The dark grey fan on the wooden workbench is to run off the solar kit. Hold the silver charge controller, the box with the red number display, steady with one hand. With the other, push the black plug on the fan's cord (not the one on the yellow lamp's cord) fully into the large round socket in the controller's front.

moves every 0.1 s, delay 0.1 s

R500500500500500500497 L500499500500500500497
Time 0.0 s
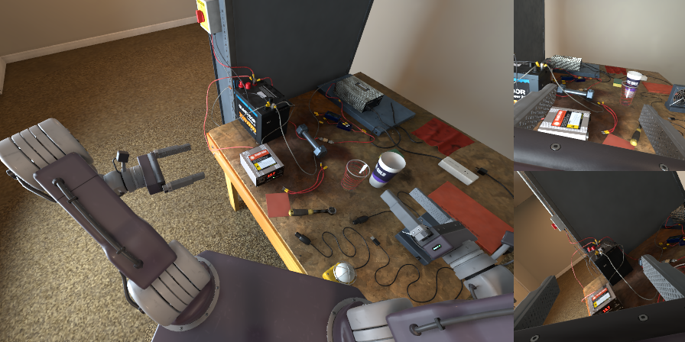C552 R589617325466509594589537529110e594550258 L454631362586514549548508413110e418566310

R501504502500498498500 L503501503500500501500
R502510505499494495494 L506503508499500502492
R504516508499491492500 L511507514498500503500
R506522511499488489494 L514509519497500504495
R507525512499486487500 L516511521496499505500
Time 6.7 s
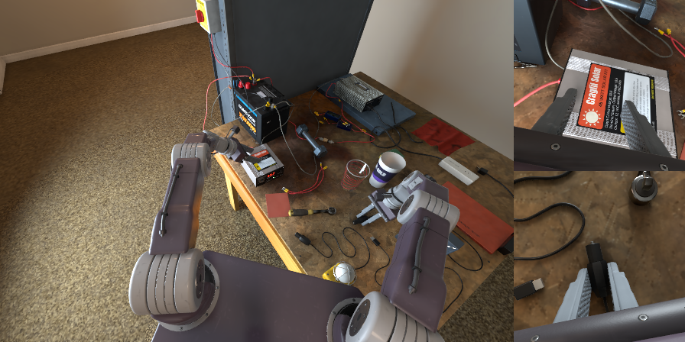C553 R608713349469595497465491593024e596615307 L499694420563570534548500412060e458611344

L500505498
hold
hold
hold
R496490501500501500500 L500506498
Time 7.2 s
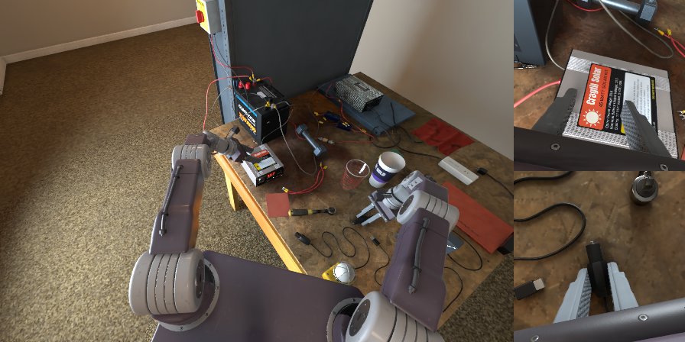C552 R608713350469595497465491593024e596615308 L499694421564569535548500412060e458612344

R491479501500504500500 L500508498
R480472503499510500500 L499509497
R470471506498515501500 L499510497
R462474508498517501500 L499511497
R458480509498518501500
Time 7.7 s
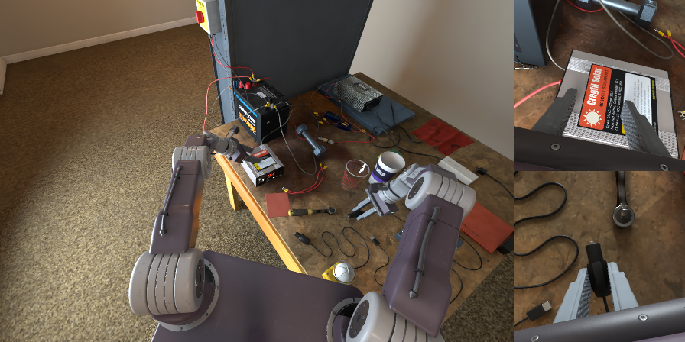C552 R598702352469595502481492598024e593599310 L499694422564569535548500412060e458613345

R456486510498518502500
R455489510498518502500
R454492511498518501500
R454494511498518501500
R455496511499518501500
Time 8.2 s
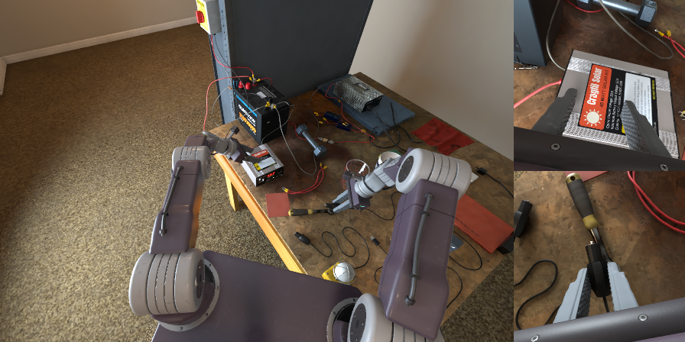C552 R575695357469595509514495599024e581584313 L499694422564568535548500412060e458613345

R455497511499518501500
R455499512499518501500
R455501513498518501500
R456502513498519502500
R456503513499518502500
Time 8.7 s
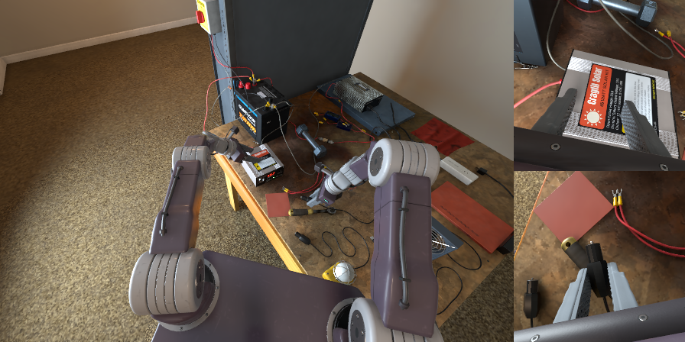C552 R552695363472595516546499589024e566579316 L499694422564568535548500412060e458613345

R456505514499518501500
R457506515499518501500 L501511497
R458507516499518501500
R458508518499518501500
R459511520498518501500
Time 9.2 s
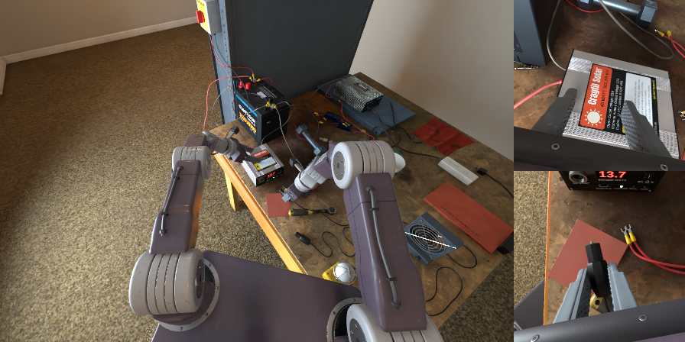C552 R529698370477595522572501569024e549581318 L499694422564568535548500412060e458613345

R462512522499518501500
R470510522500514501500
R478508521500509500500
R487505518500505500500
R493503513
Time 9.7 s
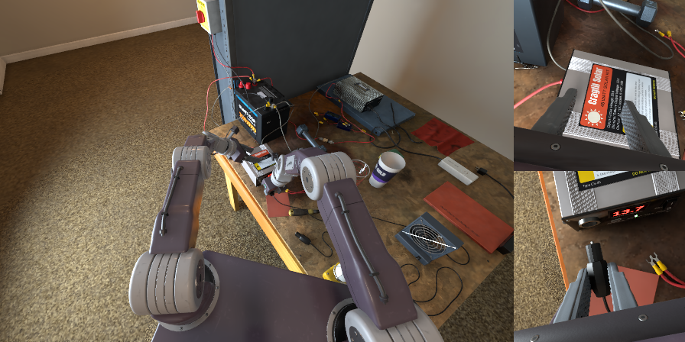C552 R513703380483595525587503549024e537593319 L499694422564568535548500412060e458613345

R498501507
hold
hold
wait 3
R500501501
R501502503
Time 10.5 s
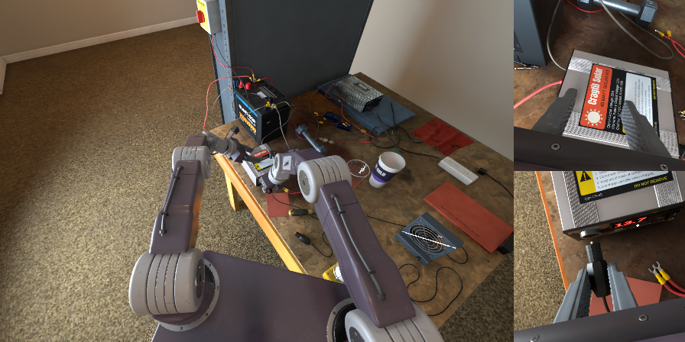C552 R512704382483595525587503548024e535596320 L499694422564568535548500412060e458613345

hold
hold
hold
R499499501
R498499502
R497499503
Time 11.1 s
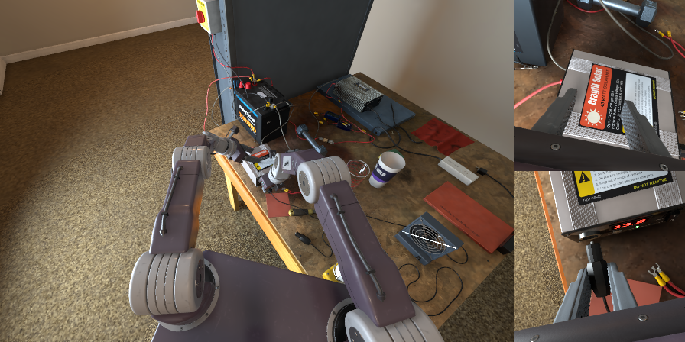C552 R512704383483595525587503548024e536597320 L499694422564568535548500412060e458613345

R497500504
R497500505
R498501506
R498501506
R498500506
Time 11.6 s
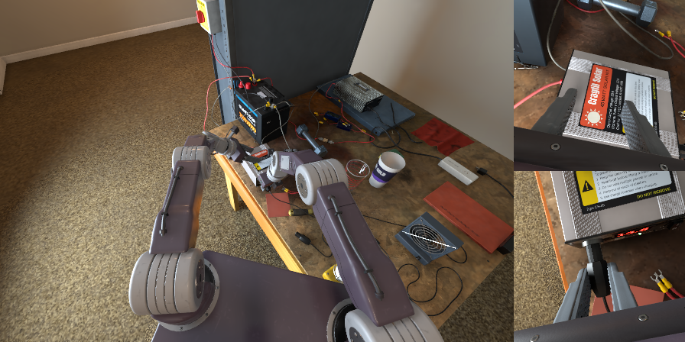C552 R510704385483595525587503549024e535599320 L499694422564568535548500412060e458613345

R497500505
R497500505
R497500506
R497500507
R496500507
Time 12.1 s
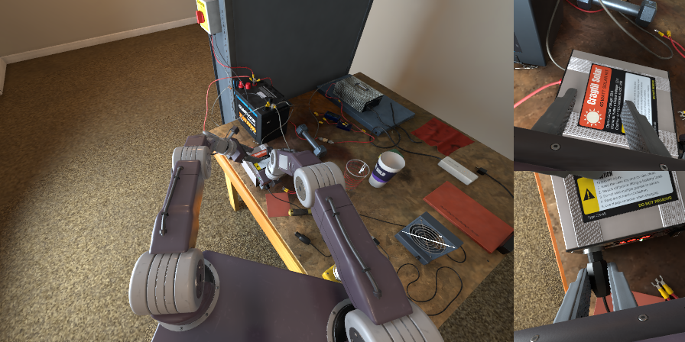C552 R509704388483595525587503548024e534602321 L499694422564568535548500412060e458613345

R496500507
R496500508
R495501509
R496501510 L501512498
R496501510
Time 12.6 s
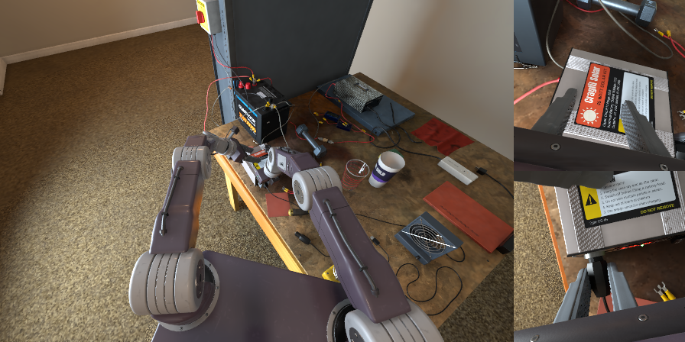C552 R507704390483595525587503549024e534606321 L499694422564568535548500412060e458614345

R497500509 L501512498
R497501510
R497501510
L500513498
hold
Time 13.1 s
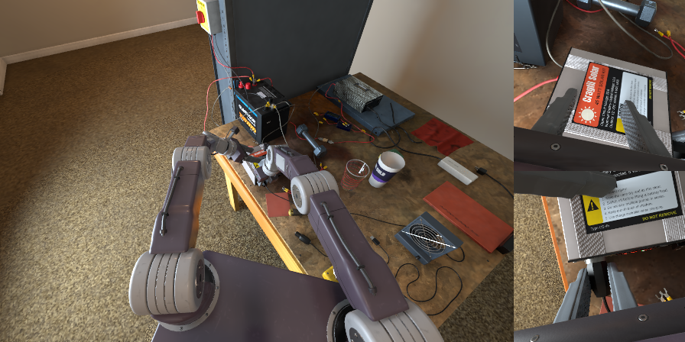C552 R506704392483595524587503549024e534610321 L499694422564568535548500412060e458614346

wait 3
L501514498
L502515497
hold
L501515498
hold
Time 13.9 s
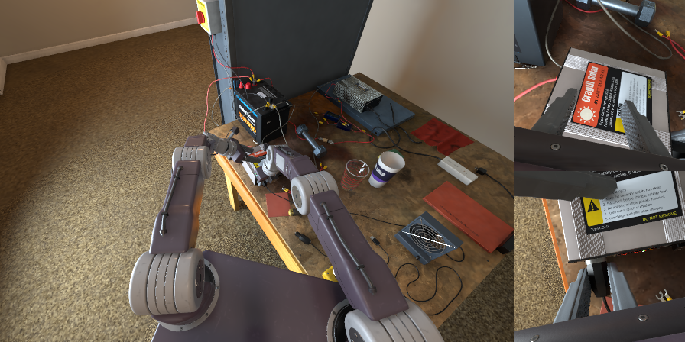C552 R506704392483595524587503549024e534611322 L499694422564568535548500412060e458614346

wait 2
R499500507501501501500 L501516498
R498500508501502501500
R497500509501502500500
R497500510501502500500
hold
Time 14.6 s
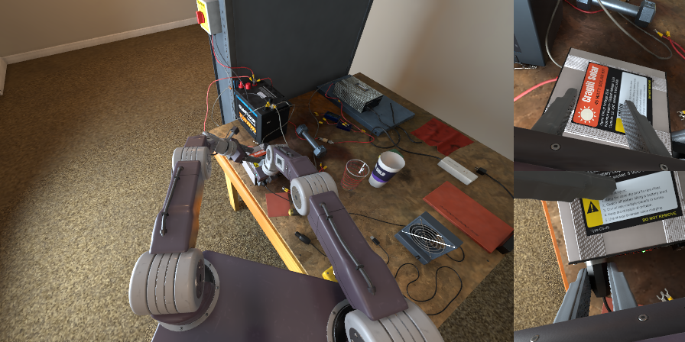C552 R506704393483596524588503547024e533612322 L499694422565568535548500412060e458614346

R498500509
hold
hold
hold
hold
R498501509
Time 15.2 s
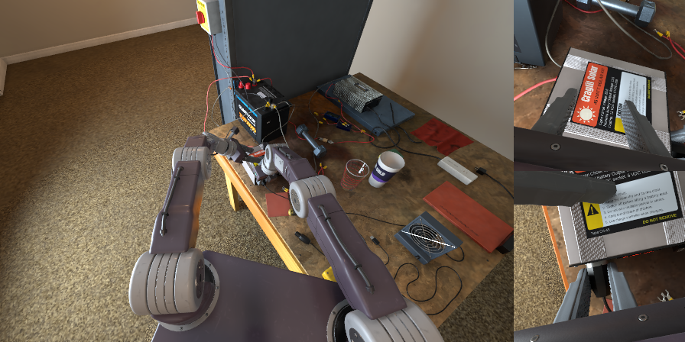C552 R506704393483596524588504547024e533615322 L499694422565568535548500412060e458614346

hold
hold
hold
R501501504
R502500501
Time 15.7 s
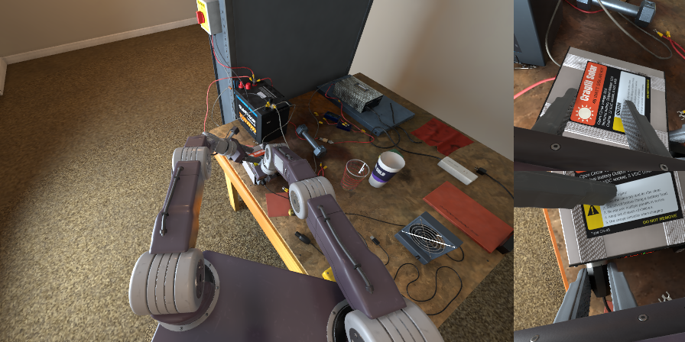C552 R505704394483595525589504546024e533616321 L499694422565568535548500412060e458614346

R503500500
hold
R502500500
L502515495
hold
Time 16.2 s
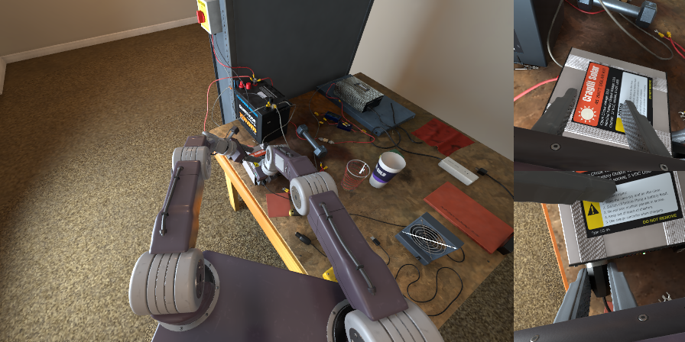C552 R506704393483595526589503546024e534611321 L499694422565568535548500412060e458614345

hold
R501500501500500500500
hold
hold
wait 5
R501500501500500500521
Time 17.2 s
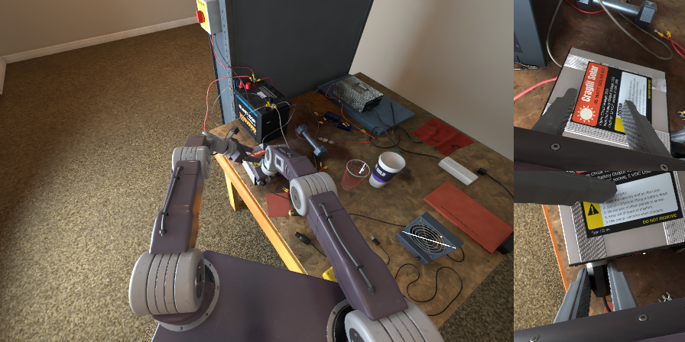C552 R506704393483595526589503546024e533612321 L499694422565568535548500412060e458614345

hold
hold
hold
R500501501
R502495499 L501509496
R505485495499500500526 L499499495498500502527
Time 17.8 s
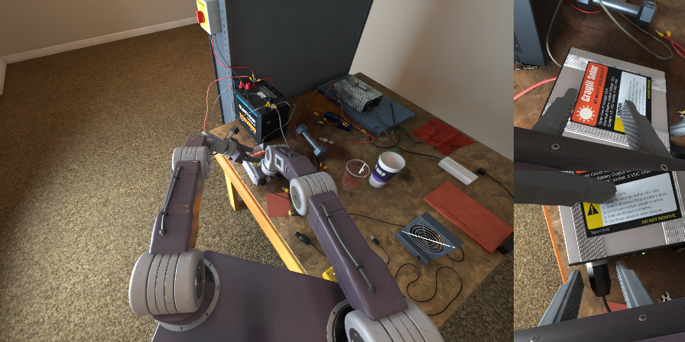C552 R506704393483595526589503546045e533611321 L499694422565568535548500412060e458614345

R508473490 L495487493
R510464485500500500540 L489473491499500501538
R511458480 L482465486
R511457477 L477466483
R509464480 L478474485
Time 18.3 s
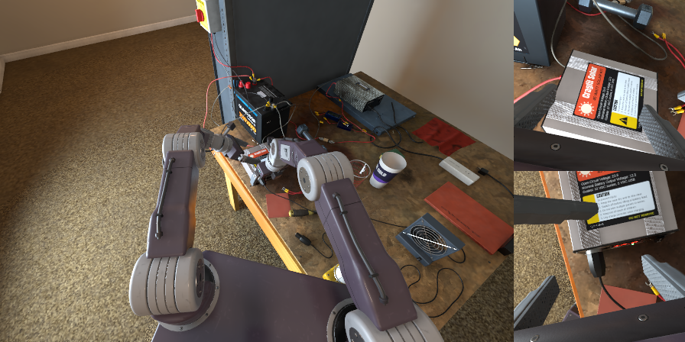C553 R509690386483595526589503546110e535589316 L494685417563569534548500412110e456599342

R507475486 L482483489
R505487492 L490491493
R503495497
hold
R501499498
